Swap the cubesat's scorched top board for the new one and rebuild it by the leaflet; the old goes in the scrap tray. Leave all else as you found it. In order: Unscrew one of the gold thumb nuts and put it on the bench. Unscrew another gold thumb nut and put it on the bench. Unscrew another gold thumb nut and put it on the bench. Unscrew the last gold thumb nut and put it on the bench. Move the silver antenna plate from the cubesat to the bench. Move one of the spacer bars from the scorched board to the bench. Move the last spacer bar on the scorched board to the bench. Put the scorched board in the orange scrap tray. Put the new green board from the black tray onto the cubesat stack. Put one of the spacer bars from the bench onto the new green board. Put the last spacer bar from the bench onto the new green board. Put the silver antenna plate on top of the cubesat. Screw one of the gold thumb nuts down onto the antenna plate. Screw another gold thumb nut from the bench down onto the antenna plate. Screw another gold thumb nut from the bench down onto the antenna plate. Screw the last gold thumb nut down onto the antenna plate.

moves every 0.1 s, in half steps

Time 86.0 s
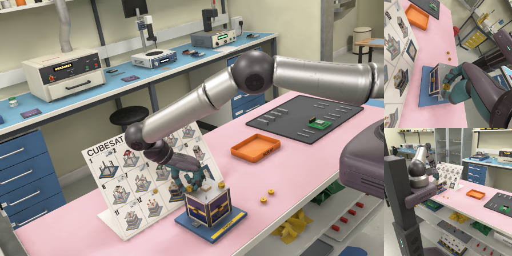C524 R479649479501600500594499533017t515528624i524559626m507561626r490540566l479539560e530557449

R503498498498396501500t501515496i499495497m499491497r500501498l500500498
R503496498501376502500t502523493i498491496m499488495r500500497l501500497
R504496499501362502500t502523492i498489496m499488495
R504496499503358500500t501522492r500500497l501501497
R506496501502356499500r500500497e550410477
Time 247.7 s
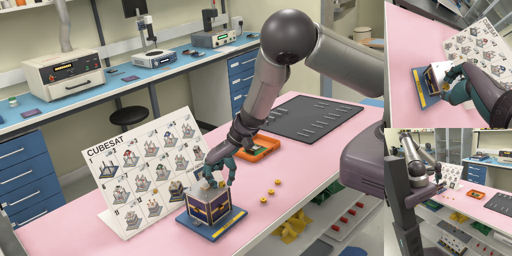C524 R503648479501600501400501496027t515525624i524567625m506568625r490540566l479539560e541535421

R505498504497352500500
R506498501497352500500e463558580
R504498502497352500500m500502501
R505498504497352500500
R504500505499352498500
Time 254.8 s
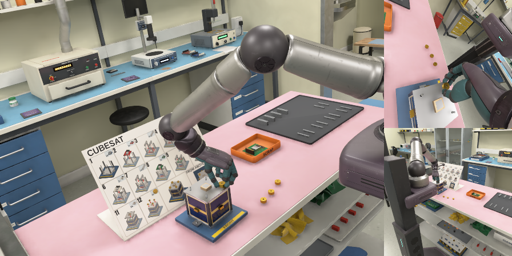C524 R503648479500600500600500501014t513532624i525561625m506561625r490543556l478542551e535543438

R502496499t499495500i499505500m500505500
R501488502t501493500i499508500m500507500r500498503l500499501
R501478502500498500500t502495500i500506500m500504500r500498506l501498505
R501470502500488500500i500503500r500499505l500498504
R503472500500472500500r500500503
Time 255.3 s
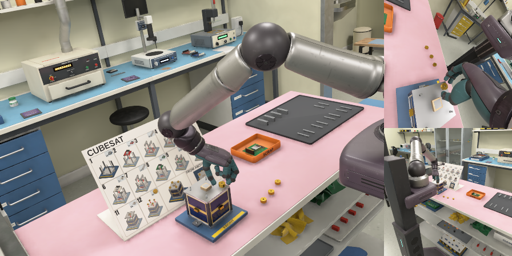C524 R503646479500600500600500503028t514525624i524569625m506568625r490541561l479540555e536542437

R503478500500440500500r500500502l501499503
R503486498500414500500r500500502l501499503
R504492499500390500500r500500502
R503496498500380500500r500500502l500500502
R504498499500374500500r500500502
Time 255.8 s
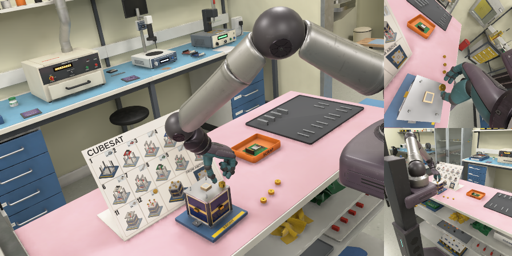C524 R503643479500600500580500560028t515525624i524569625m506568625r490541564l479538558e541533427

R504498499501372502500r500500502e552440459
R514496505501374502500l500501501
R526494515501378502500
R559490538503386500500
R586490558503394500500
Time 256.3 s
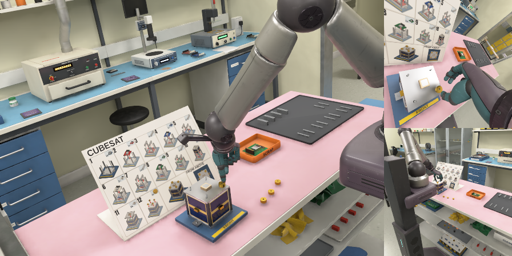C524 R507642482500600500501500600028t515525624i524569625m507568625r490541566l478539559e552521421

R603498568500404500500
R608508567497412500500e476544461
R604528565497416500500e436580488
R598548564500416500500e410600543
R594566569501414502500e394622602
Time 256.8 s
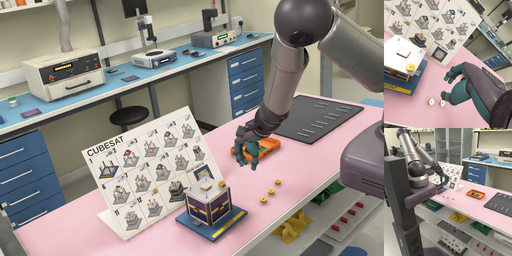C524 R528646496501600499438502578028t515525624i524569625m507568625r490541566l478539559e546529419

R595578574502410503500
R600584573500408503500
R597586570500410503500e449654696
R588574557498424501500e480632670
R570556543498442501500e498600627
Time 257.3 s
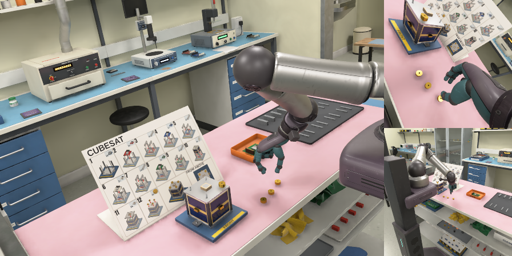C524 R547663511501600501403501524028t515525624i524569625m507568625r490541566l478539559e531559453

R544534525498464501500e504562575
hold
R508506504
hold
hold
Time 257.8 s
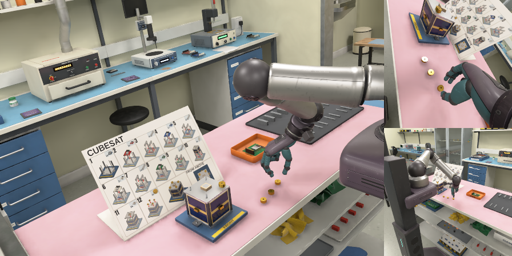C524 R552667514501600500400501509028t515525624i524569625m507568625r490541566l478539559e531567463

hold
R503500500500498500500
R503506500500488500500
R501514502500476500500
R501524502500464503500
R501530502498458501500
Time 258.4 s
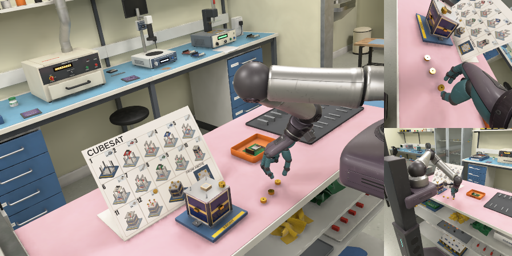C524 R552670515500600500400500497028t515525624i524569625m507568625r490541566l478539559e531570465

R503532500500468500500
R503526500500482500500
R503522500e500526503
R503518500e500518503
Re500516500
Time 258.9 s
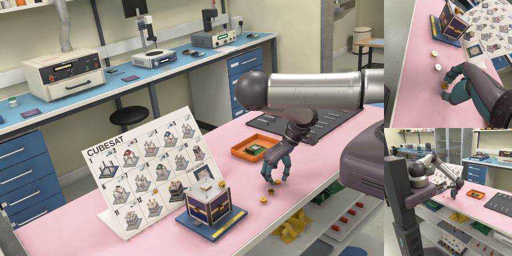C524 R552676515500600500402500483028t515525624i524569625m507568625r490541566l478539559e532576468

R502504499
hold
hold
hold
hold
Rt500505500i500496500m500495500
